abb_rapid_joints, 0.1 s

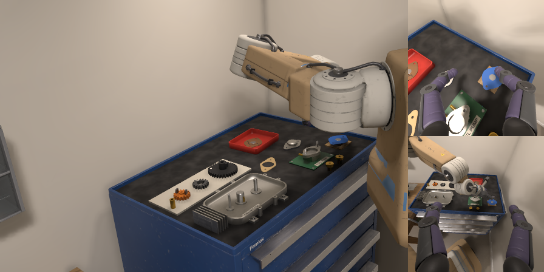R joints 156 9 -106 137 -34 -20 -90, 314 57 324, 57 65 -50, 75 -66 0, 126, tips 0 -74 146, 0 74 147. L joints 98 31 -114 104 -44 -45 -122, 564 198 79, 77 -6 -63, -8 -100 0, 72, tips 0 45 146, 0 -44 146. Torso joints 588. Base. Camera -776 462 634, 92 6 -39, 3 -99 -10
T_ROB_R: MoveAbsJ [156.3,9.4,-105.9,136.9,-34.3,-20.5,-90.0], vmax, fine, tool0;
T_ROB_R: g_MoveTo 126.1;
T_ROB_R: Set_thumb [0.0,-74.4,146.1];
T_ROB_R: Set_index [0.0,73.6,146.7];
T_ROB_L: MoveAbsJ [97.6,30.8,-113.8,104.3,-44.5,-44.7,-122.4], vmax, fine, tool0;
T_ROB_L: g_MoveTo 71.8;
T_ROB_L: Set_thumb [0.0,44.5,145.9];
T_ROB_L: Set_index [0.0,-43.9,146.3];
Set_torso [588.2];
Set_base [0.0,0.0,0.0];

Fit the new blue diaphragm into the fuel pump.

T_ROB_L: MoveAbsJ [94.8,26.9,-114.6,103.8,-41.0,-48.1,-124.1], vmax, fine, tool0;
T_ROB_L: g_MoveTo 72.2;
T_ROB_L: Set_thumb [0.0,44.6,145.9];
T_ROB_L: Set_index [0.0,-45.0,146.3];
Set_base [0.0,0.3,0.0];
